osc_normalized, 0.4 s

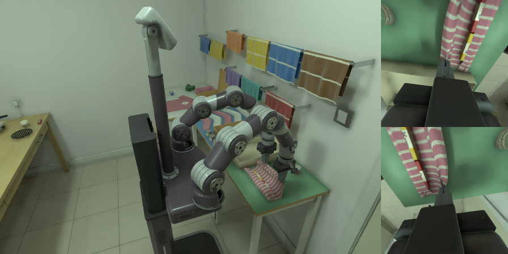R 507 -83 81, 1 0 -100, 100 -1 1, 2. L 509 72 86, -1 0 -100, -100 0 1, 2. Base. Camera -153 -785 927, 23 83 -50, 95 -29 -6

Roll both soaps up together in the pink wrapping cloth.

[-0.170, 0.006, 0.088, 0.000, 0.000, 0.000, 0.92, -0.192, 0.003, 0.103, 0.000, 0.000, 0.000, 0.93, 0.000, 0.000, 0.000]
